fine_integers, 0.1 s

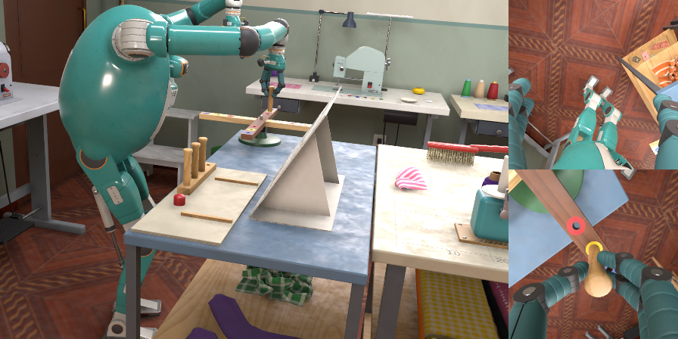R 505 60 966, -3 2 -100, -65 76 3, 7, tips 0 -12 145, 12 12 146, -12 13 146. L 353 328 1076, 0 1 -100, 59 -81 -1, 126, tips 0 75 145, 12 -74 147, -12 -74 147. Base. Camera 280 -1950 1325, 9 95 -31, 100 -7 7
50519,5983,96644,10837,-29291,-458,728,0,-1197,14493,1152,1216,14643,-1151,1265,14618,35323,32791,107641,-29812,-9696,-4,12610,0,7513,14545,1152,-7402,14656,-1151,-7402,14656,0,0,0

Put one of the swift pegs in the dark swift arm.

50516,5986,96751,10836,-29290,-457,0,0,-1098,14493,1151,1116,14643,-1152,1165,14618,35323,32790,107640,-29812,-9696,-4,12610,0,7513,14545,1151,-7402,14656,-1152,-7402,14656,0,-25,-1
